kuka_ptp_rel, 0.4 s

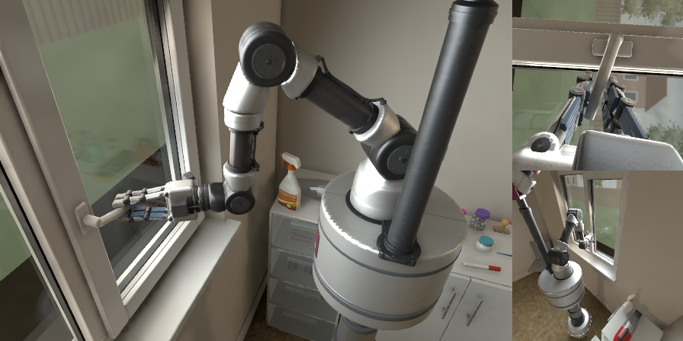R joints -25 48 128 -4 -85 -79, 572 274 1396, 87 49 -2, 11 -14 98, 21. Torso joints 433. Camera 83 748 1905, 29 -78 -55, -94 -35 0

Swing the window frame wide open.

PTP_REL {A1 -0.61, A2 -7.95, A3 1.83, A4 1.28, A5 11.39, A6 -9.82}
GRIP(0.5)
